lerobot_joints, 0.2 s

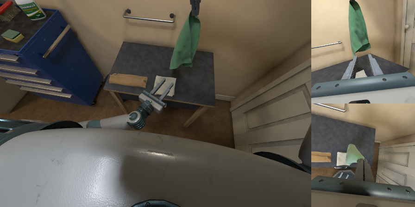R joints 116 14 -97 91 99 -101 77, 626 -62 1227, 21 -28 -94, -9 -96 26, 2. L joints 9 31 -67 131 125 49 -110, 476 1 954, 89 -46 -2, -46 -89 0, 39. Torso joints 770. Base. Camera 114 10 1472, 41 6 -91, 15 -99 0
{"right_j1.pos": 115.7, "right_j2.pos": 13.8, "right_j3.pos": -97.5, "right_j4.pos": 91.2, "right_j5.pos": 98.6, "right_j6.pos": -101.0, "right_j7.pos": 77.3, "right_grip.pos": 1, "left_j1.pos": 9.1, "left_j2.pos": 31.4, "left_j3.pos": -67.2, "left_j4.pos": 130.9, "left_j5.pos": 124.7, "left_j6.pos": 49.2, "left_j7.pos": -109.8, "left_grip.pos": 30, "t1.pos": 770.2, "forward.pos": 0.0, "left.pos": 0.0, "turn_left.pos": 0.0}

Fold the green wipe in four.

{"right_j1.pos": 115.5, "right_j2.pos": 13.8, "right_j3.pos": -97.3, "right_j4.pos": 90.2, "right_j5.pos": 99.5, "right_j6.pos": -100.8, "right_j7.pos": 82.9, "right_grip.pos": 0, "left_j1.pos": 8.3, "left_j2.pos": 29.8, "left_j3.pos": -67.3, "left_j4.pos": 130.7, "left_j5.pos": 123.5, "left_j6.pos": 51.0, "left_j7.pos": -110.7, "left_grip.pos": 31, "t1.pos": 770.2, "forward.pos": 0.0, "left.pos": 0.0, "turn_left.pos": 0.0}
